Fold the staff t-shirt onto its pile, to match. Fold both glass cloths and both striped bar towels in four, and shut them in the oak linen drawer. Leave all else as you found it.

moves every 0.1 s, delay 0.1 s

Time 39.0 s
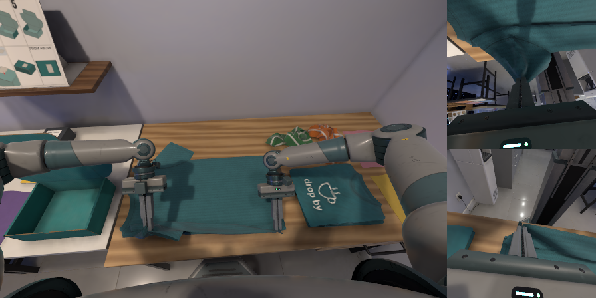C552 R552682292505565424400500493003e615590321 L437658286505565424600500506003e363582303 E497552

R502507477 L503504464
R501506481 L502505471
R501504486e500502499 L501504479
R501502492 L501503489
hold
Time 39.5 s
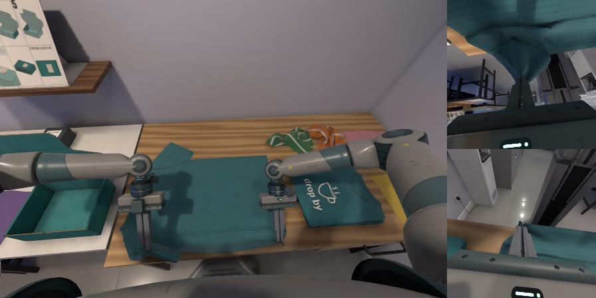C552 R552684285505565424400500493003e617591319 L438660275505565424600500507003e360585299 E497552

hold
hold
hold
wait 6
R500499502 L500498502
R499499506 L500497507
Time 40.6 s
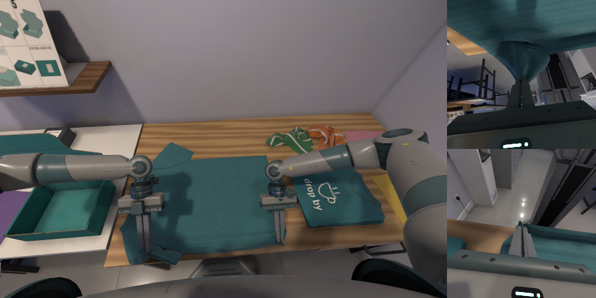C552 R553684285505565424400500493003e617591319 L438660275505565424600500507003e360585299 E497552

R499498512 L499495515e504493508
R499498517 L499495521
R499498519 L499496526
R498499519 L499497528
R498500516 L498500528
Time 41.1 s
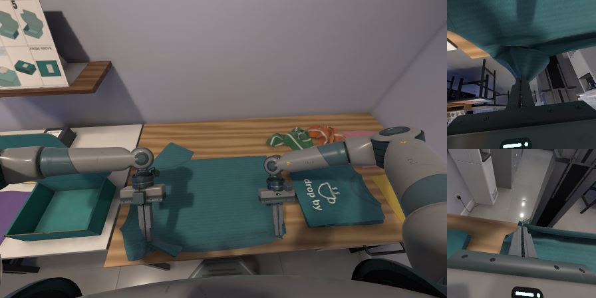C552 R552684292505565424400500493003e614591321 L437659284505564424600500507003e363583302 E497552

R498500514 L498504526
R500501512 L498509524
R500502510 L498514524
R500504509 L498519524
R499505508 L498521524
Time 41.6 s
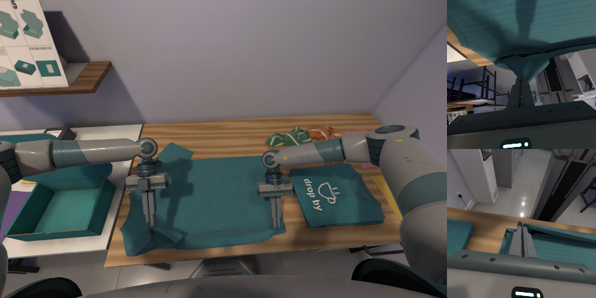C552 R552685297505565424400500493003e612591322 L436663296505564423600500507003e367585306 E497552

R499505508 L497522523
R499504508 L498522523
R500504508 L498521523
R500503508 L498520524
R500503508 L498518524e519507513
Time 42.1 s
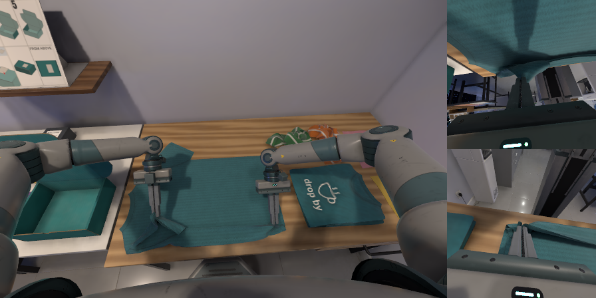C552 R551687301505565424400500493003e610592323 L435673307505564423600500507003e374589310 E497552

R499503509 L498518524
R499503509 L498517524
R499503509 L498518523
R499503508 L498517522
R500502507 L498515521
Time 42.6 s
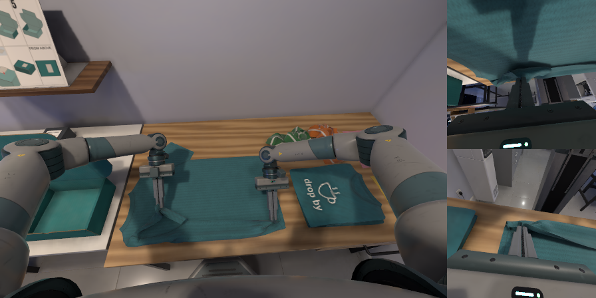C552 R551689306505565424400500493003e607593324 L435681318505564423600500507003e383593315 E497552

R500502505 L499511516
R500501503 L499508511
L499505505
L499502502
hold
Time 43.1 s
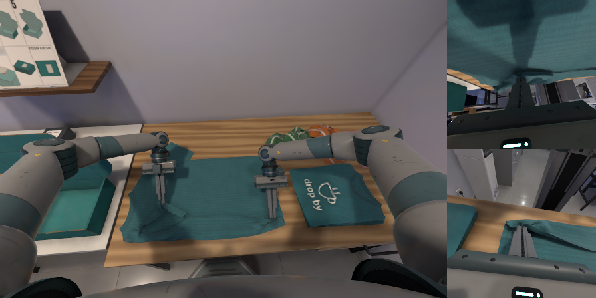C552 R551689307505565424400500493003e606594324 L434685323505564424600500507003e387595317 E497552

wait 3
R500499502 L500499501
R500499504 L500500503
R500499507 L500501506
R499500509 L499502508
R499500511 L499502510
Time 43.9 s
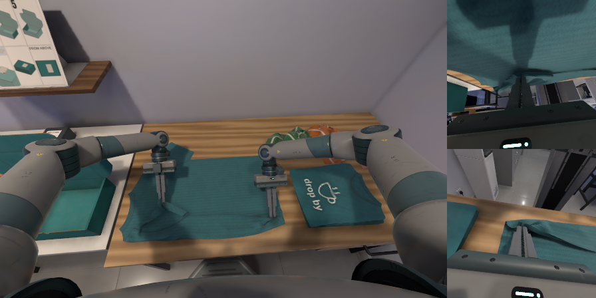C552 R551689309505565424400500493003e605594325 L434685324505564424600500507003e389596318 E497552

R500500512 L499502510
R500499510 L499502509
R500499507 L500501506
hold
hold
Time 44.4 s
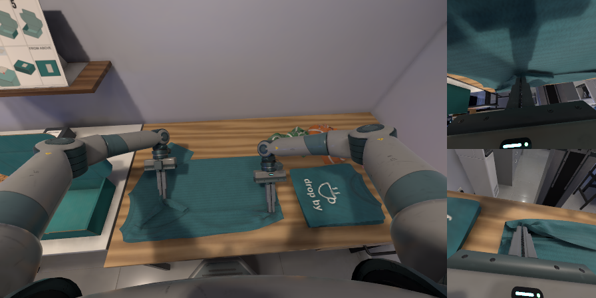C552 R551689314505565424400500493003e603594326 L434687329505564424600500507003e393597319 E497552

hold
hold
R502500501500500500510 L499500502500500500510
R505500504500500500523e496498503 L499499504500500500523
R507499505 L500499506
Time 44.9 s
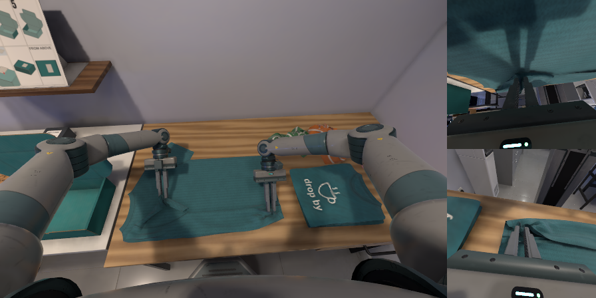C552 R551689315505565424400500493026e603594326 L433687330505565424600500507026e393597319 E497552

R508499506500500500514 L500499506500500500514
R509499506 L500499506
R509499506 L500499506
R506499504
hold
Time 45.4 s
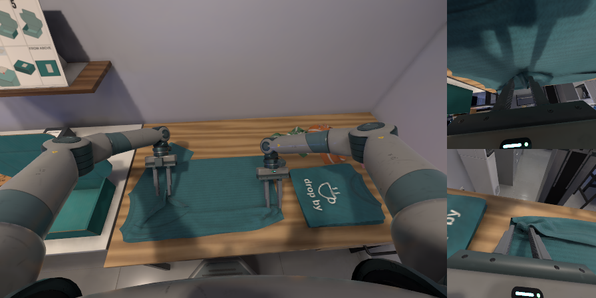C552 R555689317505564424400500493040e603592326 L433687333505564424600500507040e396597320 E497552

hold
L500499499
hold
hold
R500495503502500500500 L500495503502500500500
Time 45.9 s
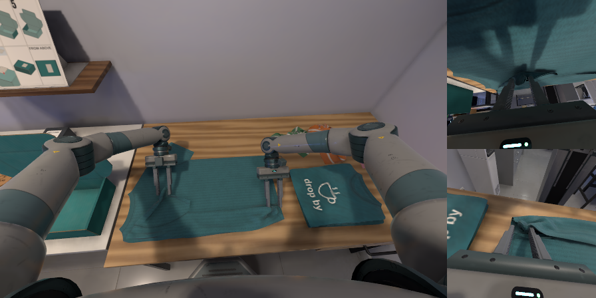C552 R555689318505564424400500493040e603592326 L433687333505564424600500507040e396597320 E497552

R500490507504500500500 L500490507504500500500
R499482515508500501500 L499482515508500500500e491481505
R499476520510500501500 L498477520511500501500
R499473526513500501500 L498473526513500501500
R498474529514500501500 L499473528514500501500
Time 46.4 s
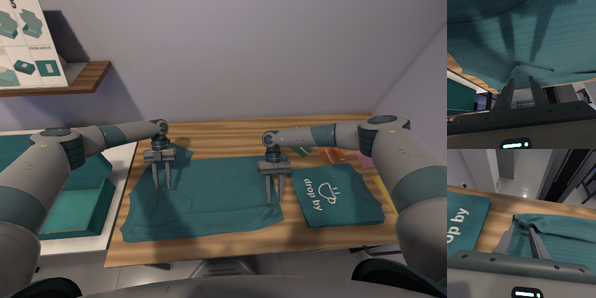C552 R555682325505573432400500493040e608585327 L433680340504573432600500506040e391589322 E497552

R498475532515501501500 L498474529515500501500
R497476533515501501500 L497475529515500501500
R497477533516500501500 L496477529516500501500
R496478533516500502500 L495478529516500501500
R496479533516500502500e505477503 L494480528516499501500e489478500
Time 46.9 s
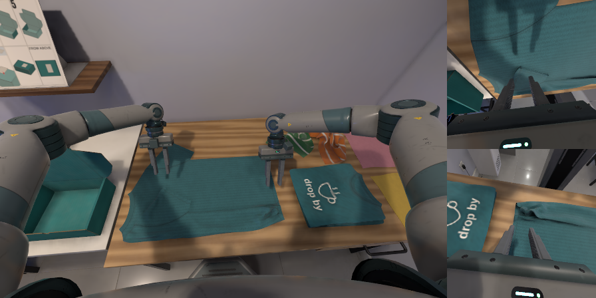C552 R554672339503587451400500493040e613573328 L432669353503587451600500506040e384578321 E497552

R496481533515500501500 L494481528515500501500
R496484532515500501500 L493484526515500501500
R495487530514500501500 L494487524514500501500
R496490524511500501500 L495490518511500501500
R497494517508500501500 L496493512508500501500
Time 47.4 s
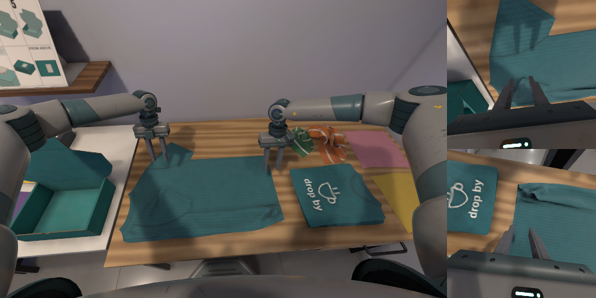C552 R552665354502596471400500493040e615566328 L429663365502596471600500507040e378571320 E497552

R499497509 L498497506
R500498504 L499498503502500500500
hold
R500499499 L500499499
hold
hold
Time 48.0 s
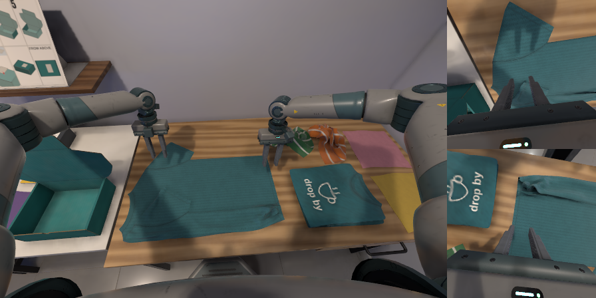C552 R552664356501597475400500494040e615565328 L429662367502597475600500507040e378570320 E497552

hold
hold
hold
R500500498
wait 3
R501499501500502499500 L500499502500501500500
R501499504500505499500 L500499505501503500500
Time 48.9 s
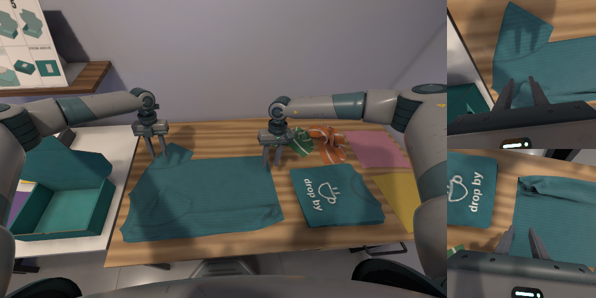C552 R552665356501597475400500494040e615565328 L429662367501597475600500506040e378570320 E497552

R501499508501509499500 L500499511501506499500
R501499511501513499500 L499499515502508499500
R501499512502516498500 L499499519502510499500
R502499514502518498500 L499499520502510499500
R501500514502519498500 L499499520502511499500
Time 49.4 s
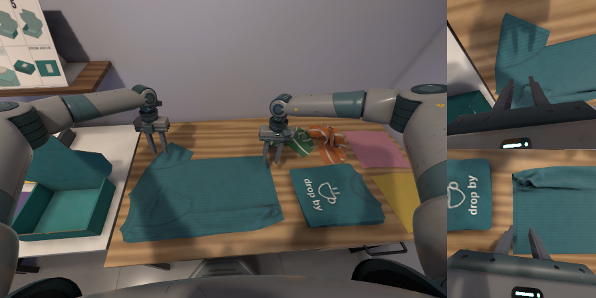C552 R552665361499597476401502514040e615566328 L428662374500597476600499494040e382570322 E497552

R501500514501519498497 L499500520502511499497
R501500513501519498500 L499500519503511499500
R501500513501519497500 L499501519503511499500
R501500512502519497500 L498501518503511499500
R501501512502519497500 L498501518502511499500e518501509
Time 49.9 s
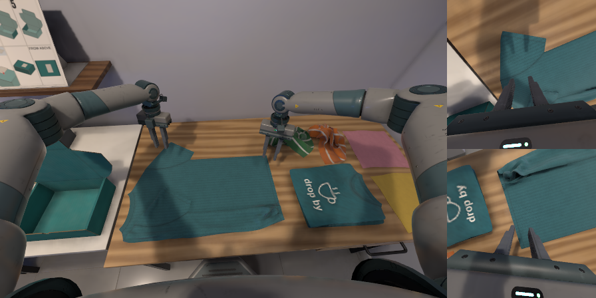C552 R553665368496598478410505542037e614566329 L428663383498598480597497477037e388571326 E497552

R502501512502519498500 L499501517502512499500e518500509
R502501511502519498500e496498503 L499501517502512499500
R502501511502519498500e496498503 L500501516503511499500
R501501511501519498500e495499503 L499501515503511499500
R500501510501519498500e495503502 L499502514503511499500
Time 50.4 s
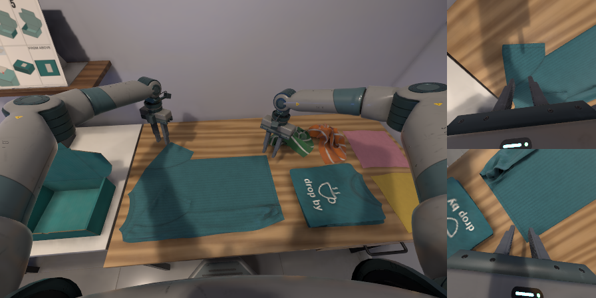C552 R554666373493598482426507567037e613565329 L428663391497598483592496460037e394571329 E497552

R500502510501519498497 L499502514502511499497
R501502509502519497500 L499503513502511499500
R501503509502519497500 L499503513502511499500
R501503508502519497500 L499504512503512499500
R501503508502519498500 L499504511503512499500
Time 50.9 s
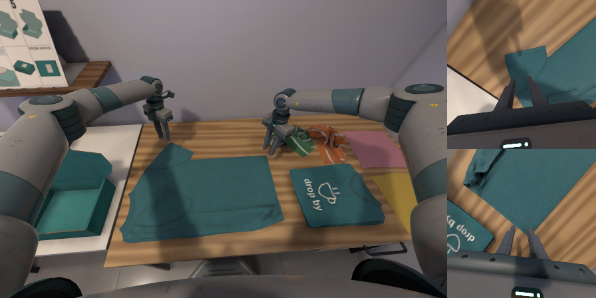C552 R554668378493599486449508586034e612566329 L427665398496599486583496445034e399573331 E497552

R501503507502519498500 L499504510503511499500
R501503507501519498500 L500504510502511499500
R500504506501519498500 L499505510502511499500
R500505506502519498500 L499505509502511499500
R500505506502519498500 L499505508503511498500
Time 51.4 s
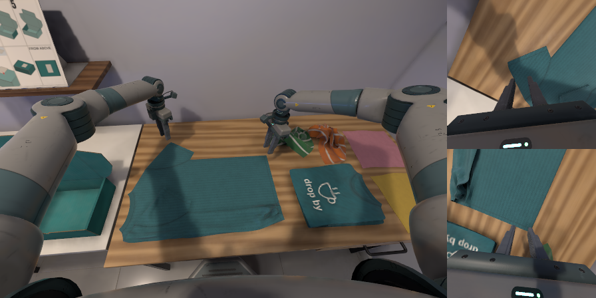C552 R554670381492599490477508597034e612567329 L427668403496599490572496431034e403575332 E497552

R500505505502519497500 L499505507503511498500
R500505505501519497500 L499506506502511499500
R500505504501519497497 L499507506502511499497
R501506504502519498500 L499508506502511499497
R501507503502518498500 L499508505503512499500
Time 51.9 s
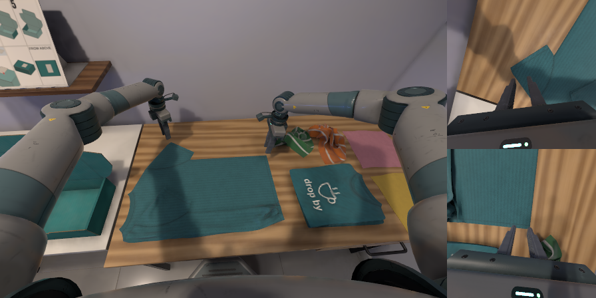C552 R555673384494600494507506600031e611569330 L427671406497600493559496420031e406577332 E497552

R501507503502518498500 L500508504503512499500
R500507502501519498500e492503504 L500507503503511499500
R499507502501519498500 L500508503502511499500
R499508502502519497500 L500509502502511499500
R500508501502519497500 L500510502502511499500
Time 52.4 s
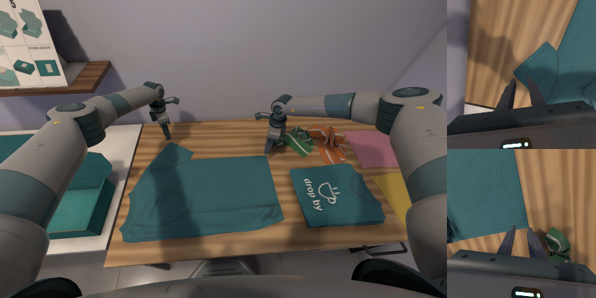C552 R555676385496600498535504594031e609569331 L427675409498600497544498410031e408580332 E497552

R500509501502519497500 L499511500502511499500
R500509500501519498500 L499511500502511498500
R500511500501518498500 L499512499502511498500
R500520499501513499500 L500519499502508499500
R500527499501507499500 L500527498
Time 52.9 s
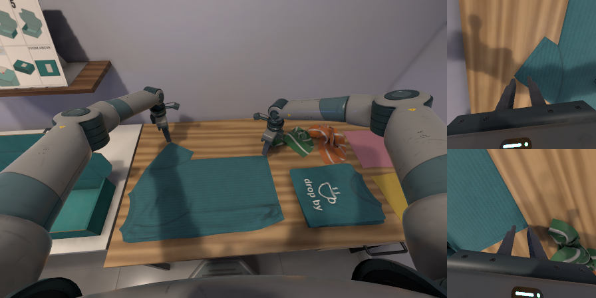C552 R555682386499600500559501580031e607572331 L426682410500600500529500404031e409584331 E497552

R500529499 L501529498
R500525499 L500525498
R500515499 L500515498
hold
hold
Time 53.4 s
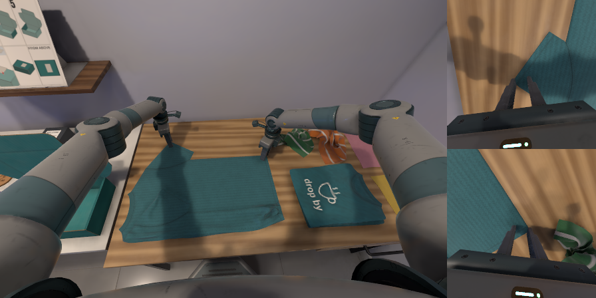C552 R555692386500600500561500579031e603579331 L427692410500600500528500404031e417590331 E497552

hold
hold
hold
L500497496
R500498500500501500500
hold
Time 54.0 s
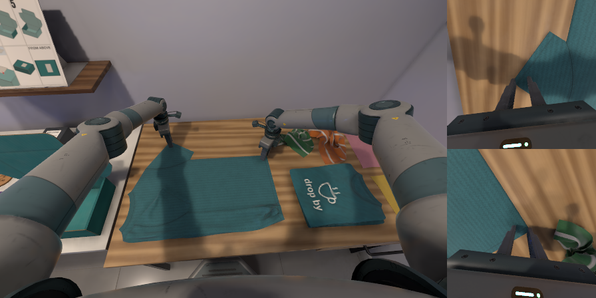C552 R555692386500600500561500579031e603579331 L427691410500600500528501404031e416590330 E497552

hold
R499499499
hold
hold
R500501499 L500500497
R500503499 L500502497
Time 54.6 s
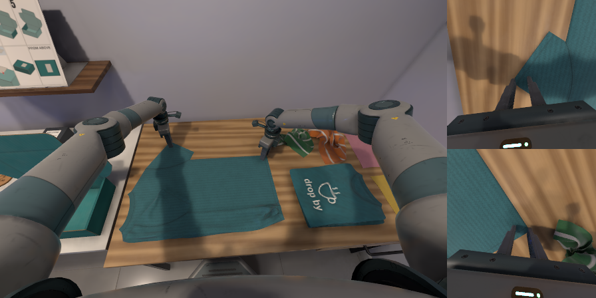C552 R555692386500600500562500579031e603579331 L426691410500600500528501404031e416590331 E497552

R500505499 L501504497
R499506499 L501504497
R499506498 L501505496
R500505498 L500504496
L500502496
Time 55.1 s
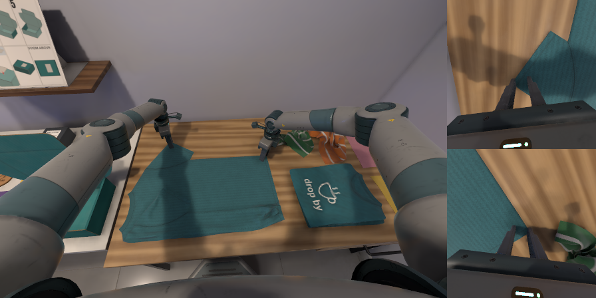C552 R555694386500600500562500579031e602581331 L427694410500600500528500404031e420592331 E497552

R500501499500500500497 L500500496500501500497
hold
hold
hold
hold
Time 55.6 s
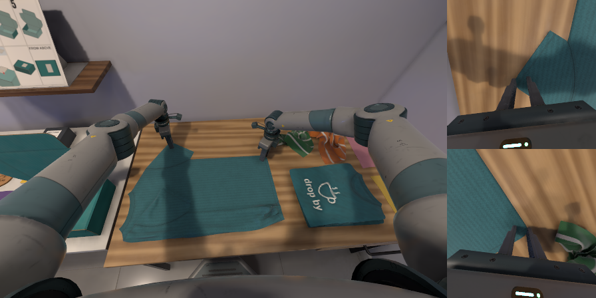C552 R555694387500600500562500579028e602581332 L427694410500600500527500404028e423592331 E497552

hold
L500500496500500500503
R500501499501500500497 L500500496500500500497
R500501498 L500500495
R499501497500500500495 L500499494500500500495
L500499494
R498501496500500500495 L500500493500500500495
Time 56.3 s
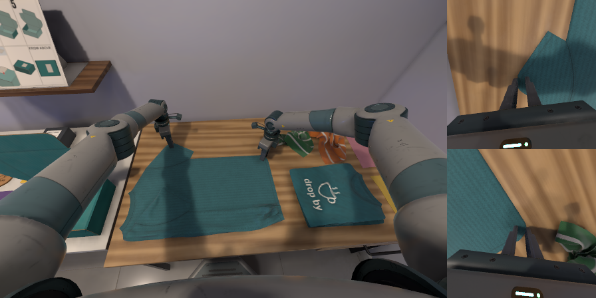C552 R554694387499600500562500579021e602581332 L427694410500600500527500404020e421592331 E497552

L500500493
R499501496500500500495 L501500493500500500495
R498501496 L501500493e499498499
R498501496500500500497 L501500493500500500497
R498501495
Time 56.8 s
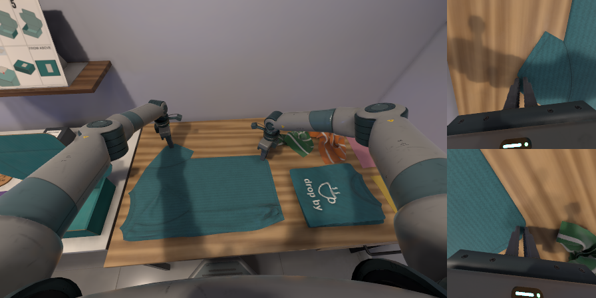C552 R554695386499600500562500579005e602581332 L427695408500600500527500404004e416591330 E497552

R498501496500500500495 L500500494500500500495
R498501496 L501500494
R499501496 L501500494
R499501496
hold
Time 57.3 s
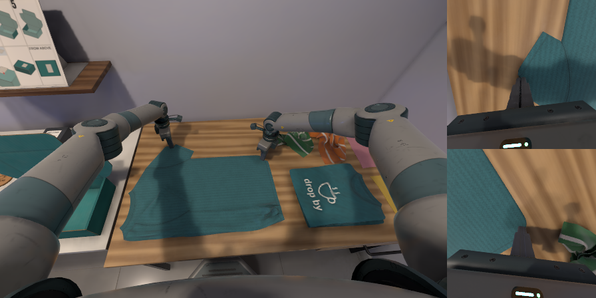C552 R553695385499600501562500579000e602581331 L428695407500600501527501404002e414591330 E497552

L500500496
hold
hold
hold
R500500497 L500498496
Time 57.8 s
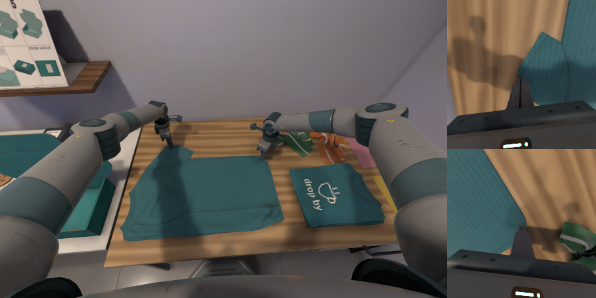C552 R553695385499600501562500579000e602581331 L428695407500600501527501404002e413591330 E497552

R500499497 L500496495
R500497496 L500493493
R500495495 L500490492
R500493494 L500488491
R500492494 L500487490
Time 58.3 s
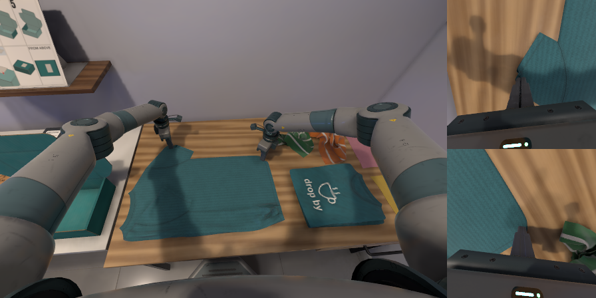C552 R553693383499600500562500579000e603580331 L428692405500600501527501404002e407588329 E497552

R500492494 L500486490
R500492495 L501486491
R500492495 L500487491
R500492496 L501488491
R500494496 L500490492
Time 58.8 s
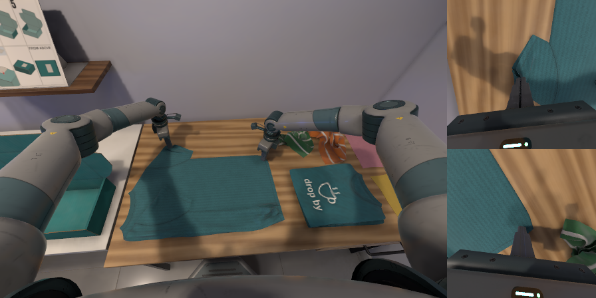C552 R553690381499600500562500579000e606578330 L428687401500600501527501404002e399585327 E497552

R500495497 L501493495
L500496497
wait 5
L500499499
hold
hold
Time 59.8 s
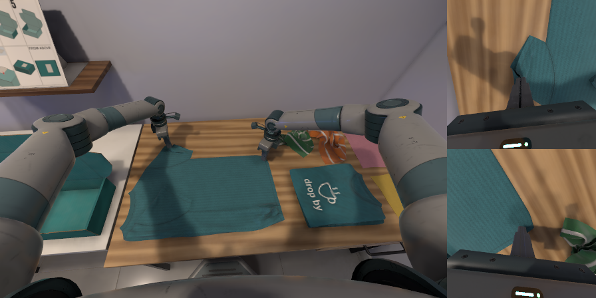C552 R553689381499600500562500579000e606577330 L428685400500600500527500404002e398584327 E497552

L500499499
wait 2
R500499499500500500510
R499499500500500500522
R499498502
R499498503500500500516
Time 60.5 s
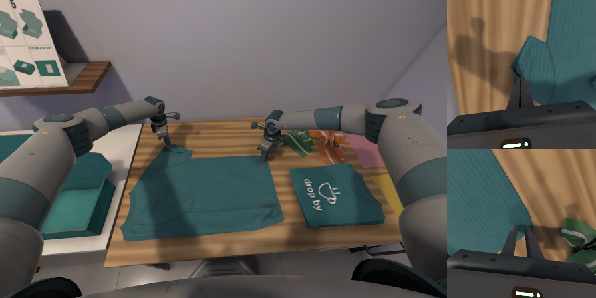C552 R553689381499600500562500579022e606577331 L428685400500600500527500404002e398584327 E497552

R499498503
R499498503500500500506
R499498502
R499498502
hold
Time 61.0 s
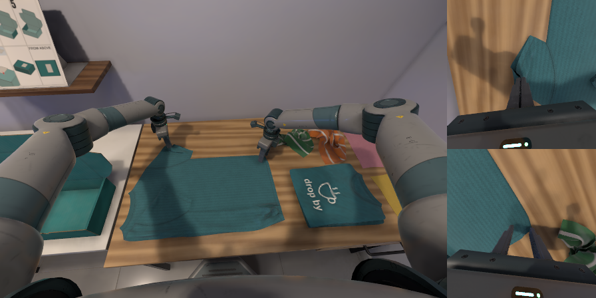C552 R552689383499600500562500579044e605577331 L428685400500600500527500404002e398584327 E497552

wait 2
R500500499
R500501499
R500503498
R500505498
R500506499
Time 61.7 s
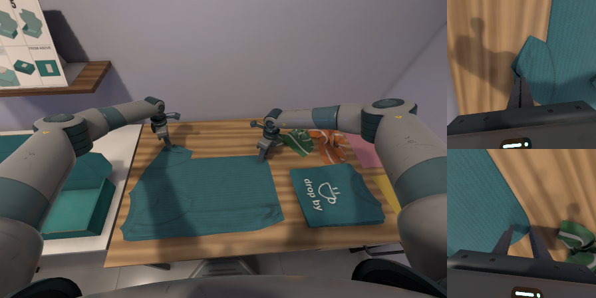C552 R552690383499600500562500579044e604578331 L428685400500600500527500404002e398584327 E497552

R500506499
R500506499
R500507499
R500507499
R499506499e492502503
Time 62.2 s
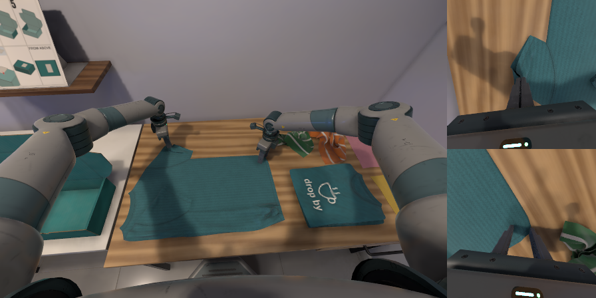C552 R552693383499600500562500579044e603580331 L428685400500600500527500404002e398584327 E497552

R499504499e492503503
R500503499
hold
hold
hold
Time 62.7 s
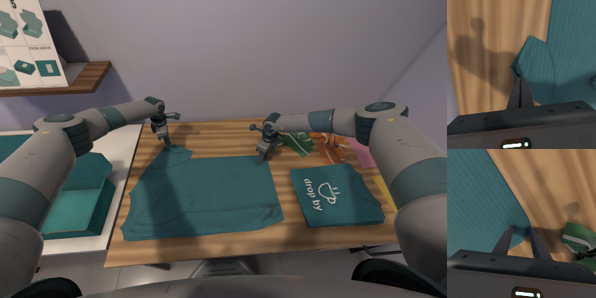C552 R552695383499600500562500579044e602580332 L428685401500600500527500404002e398584327 E497552

R500502498500500500495
R499502497500500500490
hold
R498501496500500500494
R498501495
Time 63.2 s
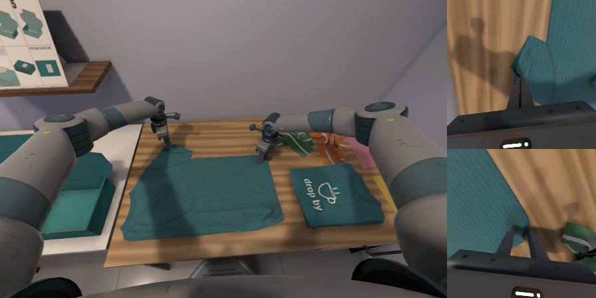C552 R552695383500600500562500579028e602580332 L428686401500600500527500404002e398584327 E497552

R498502495500500500494
hold
R499502496500500500494
R498502495
R498502495500500500495
